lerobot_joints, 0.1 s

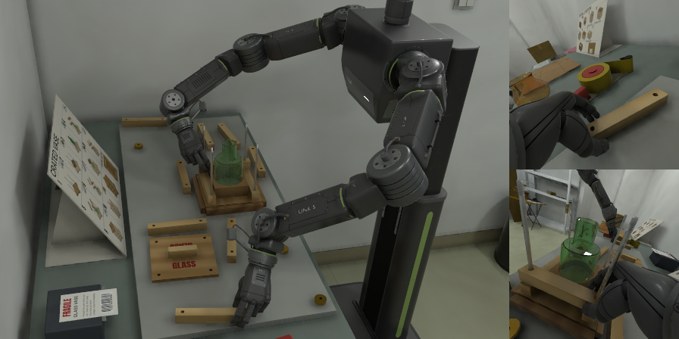R joints 68 25 -91 50 131 -75 -69, 518 -102 928, -42 9 -90, 5 100 8, 17, tips 12 24 104, 20 53 105, 5 53 105, -8 36 47, -18 35 43. L joints 69 58 -107 86 31 -63 146, 547 430 879, 35 -7 -93, -18 -98 0, 36, tips 12 -15 105, 20 -63 106, 5 -64 106, -9 -34 56, -18 -32 50. Torso joints 830. Base. Camera 770 1274 1788, -24 -82 -53, -97 25 5
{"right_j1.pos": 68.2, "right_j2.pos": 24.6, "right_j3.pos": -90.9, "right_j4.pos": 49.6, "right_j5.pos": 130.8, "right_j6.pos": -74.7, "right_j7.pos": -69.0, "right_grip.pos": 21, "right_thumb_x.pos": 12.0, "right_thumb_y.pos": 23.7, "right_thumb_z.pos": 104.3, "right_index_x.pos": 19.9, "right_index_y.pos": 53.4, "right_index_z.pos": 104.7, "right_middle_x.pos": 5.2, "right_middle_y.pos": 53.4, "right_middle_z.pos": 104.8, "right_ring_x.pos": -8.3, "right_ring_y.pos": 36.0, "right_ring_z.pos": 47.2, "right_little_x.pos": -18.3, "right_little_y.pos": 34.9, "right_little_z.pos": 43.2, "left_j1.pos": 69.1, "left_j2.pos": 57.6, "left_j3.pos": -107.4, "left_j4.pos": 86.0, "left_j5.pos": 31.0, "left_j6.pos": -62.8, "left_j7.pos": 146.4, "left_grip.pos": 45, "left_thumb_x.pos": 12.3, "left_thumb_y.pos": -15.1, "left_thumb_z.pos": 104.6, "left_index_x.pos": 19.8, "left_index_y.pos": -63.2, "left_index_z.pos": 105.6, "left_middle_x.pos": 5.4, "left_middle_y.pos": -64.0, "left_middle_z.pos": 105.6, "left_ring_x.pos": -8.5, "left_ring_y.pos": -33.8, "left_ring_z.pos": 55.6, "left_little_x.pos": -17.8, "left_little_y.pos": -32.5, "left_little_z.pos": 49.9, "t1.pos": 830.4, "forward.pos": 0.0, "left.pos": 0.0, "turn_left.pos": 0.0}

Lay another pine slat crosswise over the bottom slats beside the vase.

{"right_j1.pos": 68.2, "right_j2.pos": 24.6, "right_j3.pos": -90.9, "right_j4.pos": 49.5, "right_j5.pos": 130.8, "right_j6.pos": -74.7, "right_j7.pos": -69.0, "right_grip.pos": 4, "right_thumb_x.pos": 12.5, "right_thumb_y.pos": 25.2, "right_thumb_z.pos": 103.8, "right_index_x.pos": 19.8, "right_index_y.pos": 52.9, "right_index_z.pos": 104.2, "right_middle_x.pos": 5.2, "right_middle_y.pos": 52.9, "right_middle_z.pos": 104.3, "right_ring_x.pos": -8.3, "right_ring_y.pos": 36.2, "right_ring_z.pos": 47.1, "right_little_x.pos": -18.0, "right_little_y.pos": 34.9, "right_little_z.pos": 43.2, "left_j1.pos": 69.1, "left_j2.pos": 57.6, "left_j3.pos": -107.4, "left_j4.pos": 86.0, "left_j5.pos": 31.0, "left_j6.pos": -62.8, "left_j7.pos": 146.4, "left_grip.pos": 31, "left_thumb_x.pos": 12.3, "left_thumb_y.pos": -20.3, "left_thumb_z.pos": 104.6, "left_index_x.pos": 19.8, "left_index_y.pos": -56.9, "left_index_z.pos": 105.6, "left_middle_x.pos": 5.4, "left_middle_y.pos": -57.6, "left_middle_z.pos": 105.6, "left_ring_x.pos": -8.6, "left_ring_y.pos": -33.9, "left_ring_z.pos": 54.9, "left_little_x.pos": -17.4, "left_little_y.pos": -32.5, "left_little_z.pos": 49.9, "t1.pos": 830.3, "forward.pos": 0.1, "left.pos": 0.1, "turn_left.pos": 0.0}
